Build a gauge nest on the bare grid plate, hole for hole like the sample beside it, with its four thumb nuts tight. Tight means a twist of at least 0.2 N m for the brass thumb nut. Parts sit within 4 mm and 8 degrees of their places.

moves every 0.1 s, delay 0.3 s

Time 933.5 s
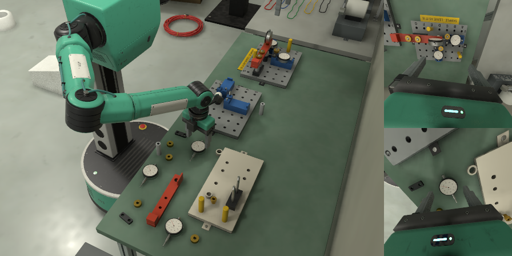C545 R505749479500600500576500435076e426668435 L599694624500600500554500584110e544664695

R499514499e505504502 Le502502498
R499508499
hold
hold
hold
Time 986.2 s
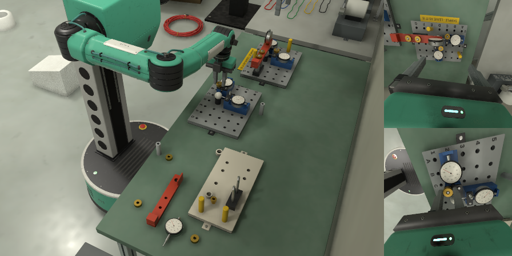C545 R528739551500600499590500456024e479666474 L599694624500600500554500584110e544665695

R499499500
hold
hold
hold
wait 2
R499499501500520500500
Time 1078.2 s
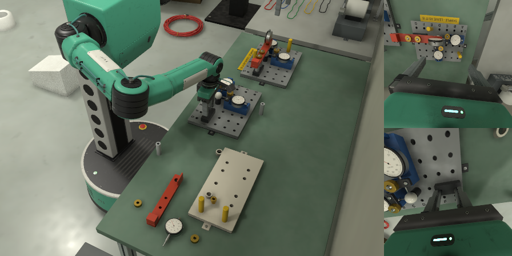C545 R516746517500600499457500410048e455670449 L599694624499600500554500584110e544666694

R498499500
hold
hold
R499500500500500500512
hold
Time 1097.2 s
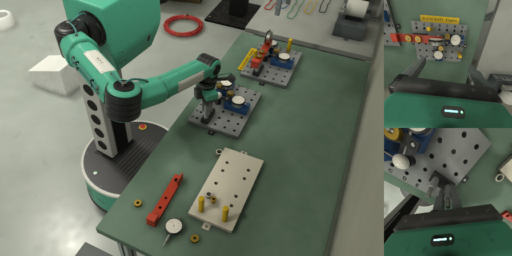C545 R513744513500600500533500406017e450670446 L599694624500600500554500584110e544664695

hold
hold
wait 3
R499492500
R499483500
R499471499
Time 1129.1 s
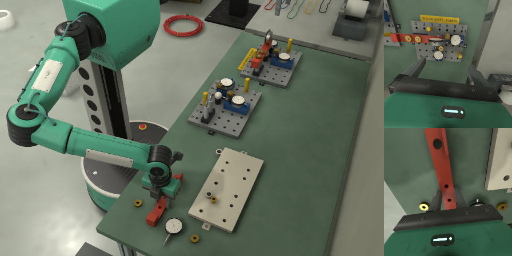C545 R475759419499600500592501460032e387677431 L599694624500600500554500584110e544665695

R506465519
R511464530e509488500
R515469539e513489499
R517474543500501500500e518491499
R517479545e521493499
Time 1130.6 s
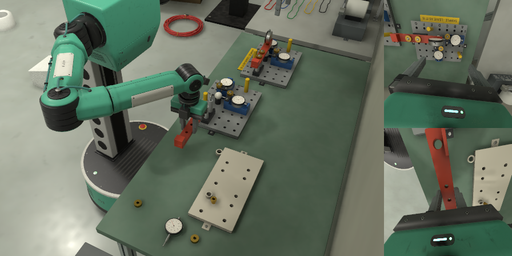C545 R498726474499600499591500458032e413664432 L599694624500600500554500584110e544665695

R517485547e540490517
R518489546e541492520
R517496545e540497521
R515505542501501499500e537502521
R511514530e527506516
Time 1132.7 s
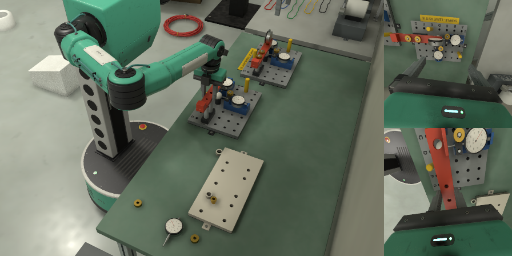C545 R516729517500600499591500458032e454662449 L599694624499600500554500584110e544665695

R499504500
R498504499
R498503499
R498503500
R499503500
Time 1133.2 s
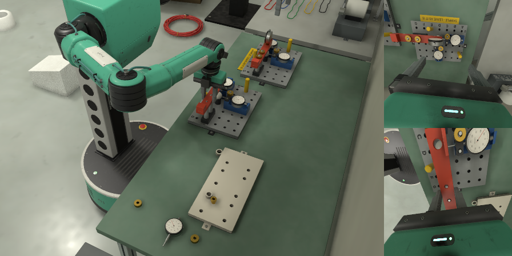C545 R516732517500600499591500458032e454663449 L599694624500600500554500584110e544665695

R499504500
R499503500
R499503500
hold
hold
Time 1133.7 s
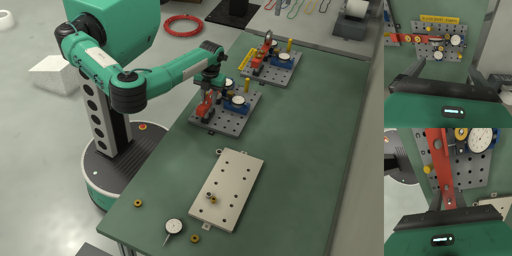C545 R516735517500600499591500458032e454665449 L599694624500600500554500584110e544665695

hold
R498500500500500500510
hold
hold
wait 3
R499499499
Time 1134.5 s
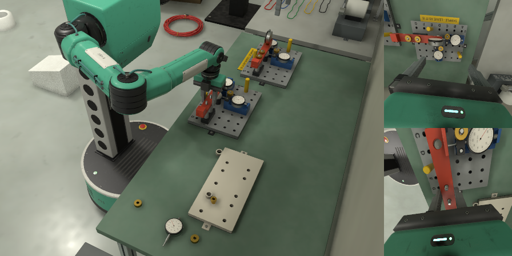C545 R516735517500600499591500458039e454665449 L599694624499600500554500584110e544665695

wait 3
R499491500
R498482499
R495471494
R490466486500499500504
R482472473500498500500e473486485
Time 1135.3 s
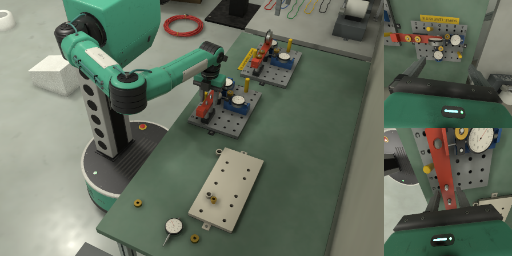C545 R516734517500600499591500458042e454665449 L599694624500600500554500584110e544665695

R475484461500497500500e462493479
R472495455500497500500e456501477
R471505454500497500500e453506478
R471510454500497500500
R472513455500497501500
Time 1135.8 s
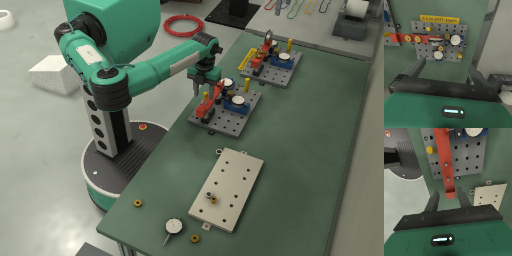C545 R509720506500600499592500460046e441658442 L599694624499600500554500584110e544665695

R472514455500496501500
R471514456500496500500
R472514455500497500500
R472515455500497500500e457509496
R472515455500497500500e457507498
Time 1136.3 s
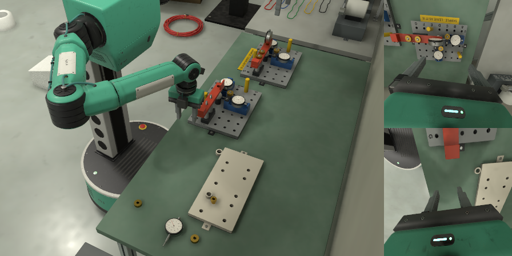C545 R493726481500600500594500466046e414664432 L599694624499600500554500584110e544665695

R472514455500497500500e458508500
R472515455499497500500e462509502
R472515455499497500500e466506504
R472514455500497500500
R472513456500497500500
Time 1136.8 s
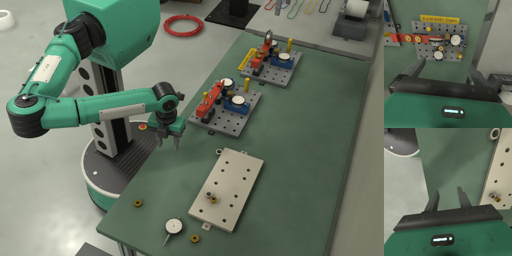C545 R478734456500600500596500472046e389669431 L599694624500600500554500584110e544665695

R473513457500497500500
R474514459499497500500
R478514465499497500500
R483514474
R490513484e498499500
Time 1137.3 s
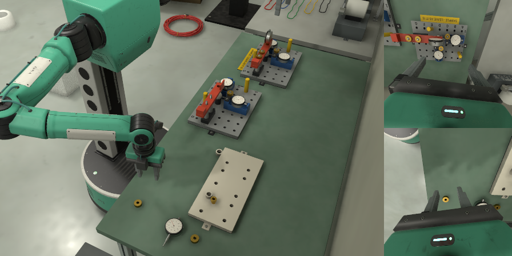C545 R462743431500600501598500478046e370673434 L599694624500600500554500584110e544666694

R495510492
R498505498500499500500
hold
hold
hold
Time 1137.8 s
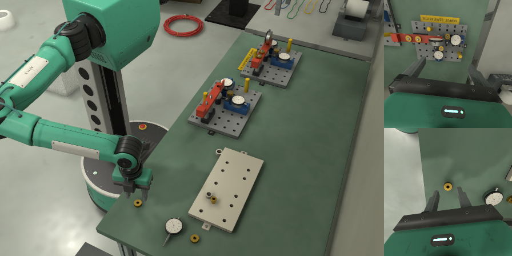C545 R455750419500600500598500481046e365674435 L598694623500600500554500584110e544665695

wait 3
R500499501
hold
R499499501
hold
R499502501
R499508501
R500513500
R500515500
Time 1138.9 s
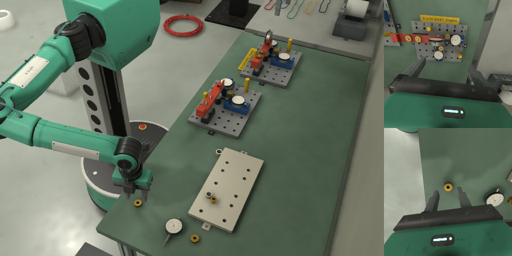C545 R454751419500600500598500482046e365674435 L599694624500600500554500584110e544665695

R499513501
R499509501499500500500
R499505501
hold
hold
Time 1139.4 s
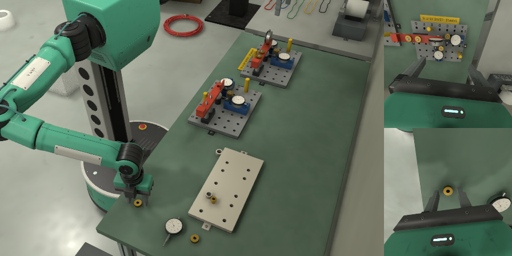C545 R455757419500600500598500482046e367675435 L599694623500600500554500584110e544665695

R500499500500500500468
hold
hold
R499499501
hold
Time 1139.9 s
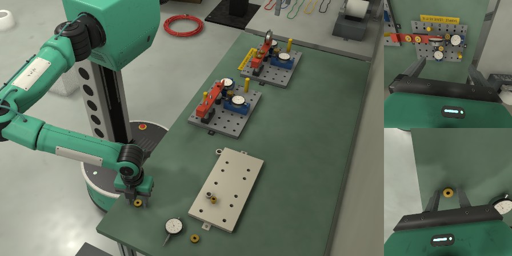C545 R455759419499600499598501482033e367676434 L598694624500600500554500584110e544665695

hold
R499492501
R501483504500499500500
R506475512500496500500
R512471522500493500500
R518472532500489500500
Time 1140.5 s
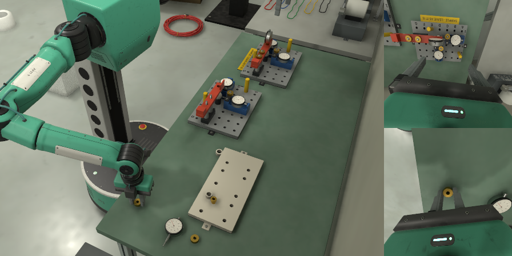C545 R455757419499600499598501482025e367676435 L599694623500600500554500584110e544665695

R522477539500486500500
R525480542500485500500e526492494
R525482543501484500500e530491494
R525483543501484500500e534491495
R524484543500485500500
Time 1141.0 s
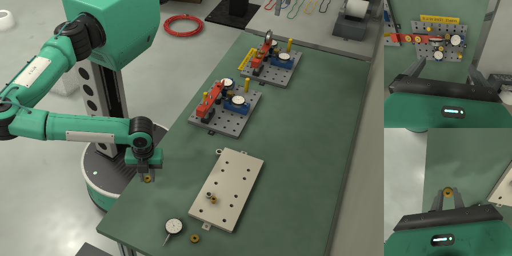C545 R464743435500600499600500501025e371673433 L599694624500600500554500584110e544665695

R525482543500485500500
R525483544501484500500
R524484543501484500500
R524484543500484500500
R525483543500485499500
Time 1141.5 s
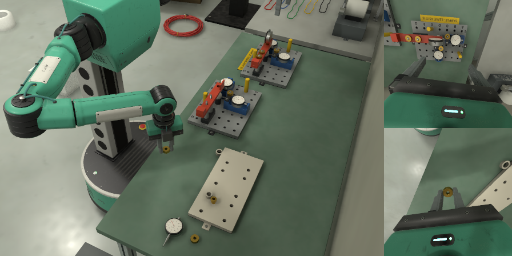C545 R479734458499600499595501530025e389669431 L599694624500600500554500584110e544666694

R525483543500485500500e547488507
R524483543500484500500e546487509
R524483542501484499500e546489513
R525484542501485500500e546491515
R525484542500485500500e546489518
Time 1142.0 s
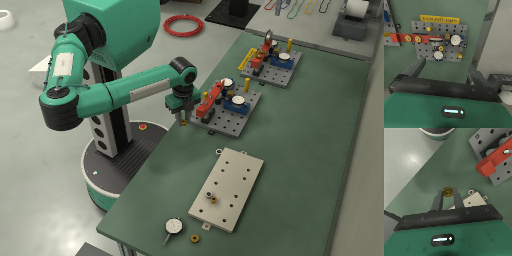C545 R494725482499600499582501558025e413664432 L599694624500600500554500584110e544665694

R525486543500484499500
R525489544500484499500
R523497542501485500500
R521506539501486500500
R516515528500490499500
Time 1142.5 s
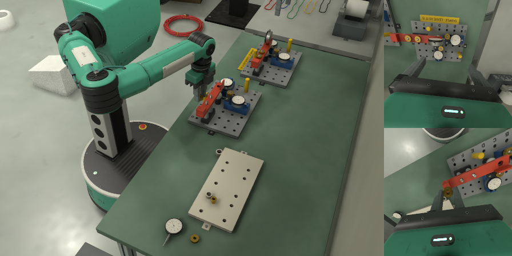C545 R509717506500600499561501579025e438657441 L599694624500600500554500584110e544665695

R509521517500494499500
R503518507501497499500
R499513502
R499506499
hold
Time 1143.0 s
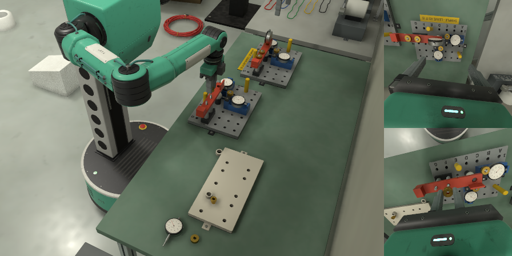C545 R518724522500600499544501590025e456660451 L599694624499600500554500584110e544665695

hold
R498499500
hold
hold
R498499499
hold
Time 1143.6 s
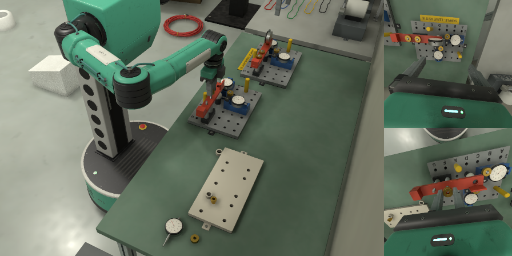C545 R518726522500600500544500590025e457663452 L599694624500600500554500584110e544665695

R498499499
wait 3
R499501500
R499503500e502498502
R499504500e502498502
R499504500500499500500e502503501
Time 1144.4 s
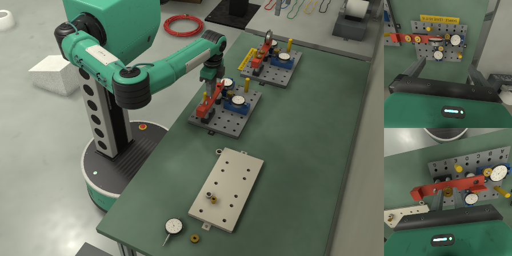C545 R518726521500600500544500590025e457663451 L599694624500600500554500584110e544665695

R499505500
R499505499500500500500
R498504499
R498504500
R499504500
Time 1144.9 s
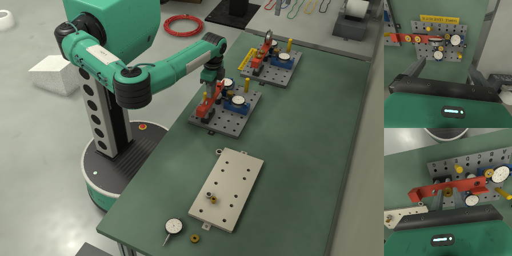C545 R518729521500600500543500590025e457663452 L599694624500600500554500584110e544665695

R499504500
R498505500
R498499500
hold
hold
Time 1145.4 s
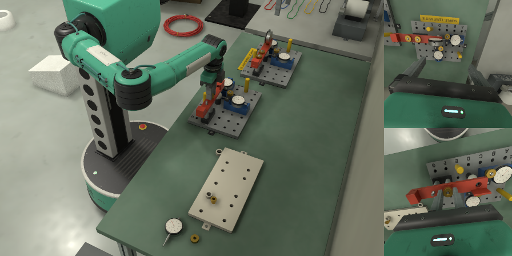C545 R518731521500600500543500590025e457664452 L599694624500600500554500584110e544665695

hold
hold
hold
R498499500500522500500
R498499500500543500500
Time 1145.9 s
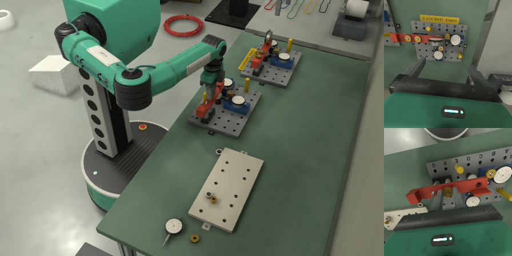C545 R518731521500600500543500590025e457664452 L599694624499600500554500584110e544665695

R498499500500550500500
R499499500500551500500
R499499500500550501500e502496502
R498499500500550500500
R498499500500551500500
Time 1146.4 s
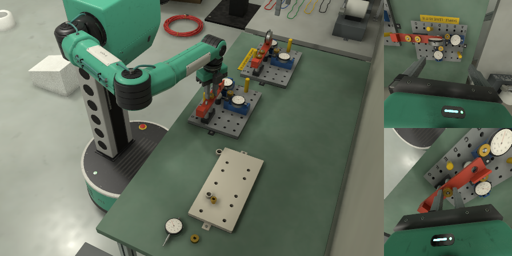C545 R518731521500600500587500549025e457664452 L599694624500600500554500584110e544665695

R499499500500551500500
R499499500500551500500e502494503
R499499500500551500500
R499499500500550500500
R499499500500551500500
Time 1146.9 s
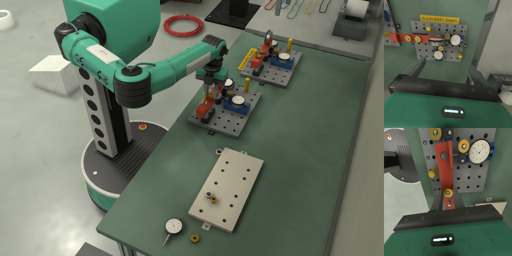C545 R518731521500600500590500455025e457662452 L599694624500600500554500584110e544665695

R499499500500551500500
R499499500500550500500
R499499500500551500500e501493502
R499499500500551500500
R499499500500551500500
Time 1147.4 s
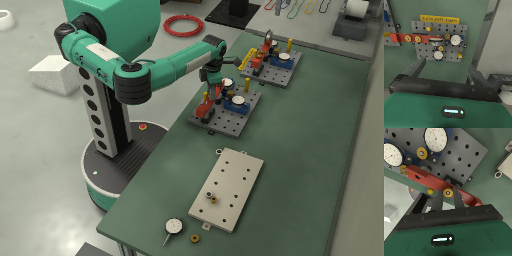C545 R518731521500600500514500401025e457660452 L599694624500600500554500584110e544665695

R499499500500551500500
R499499500500551500500
R499499500500550500500
R498499500500551500500
R498499499500548500500e501492503
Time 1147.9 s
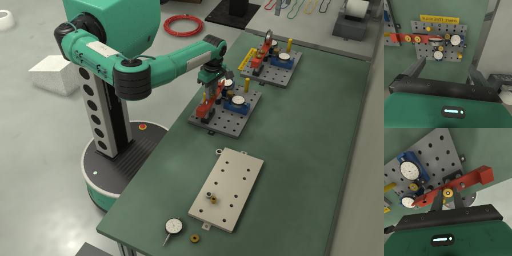C545 R518731521500600500426500433025e458657453 L599694624500600500554500584110e544665695

R499498499500529500500
hold
hold
R498498500500500500500
hold
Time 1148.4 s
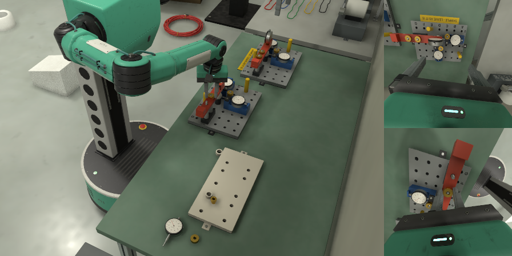C545 R518731521500600500400500501025e458654454 L599694624500600500554500584110e544665695

R498499500500500500510
R498499500500500500507
hold
R499499499
R499499499500499500500
R499500500500492500500
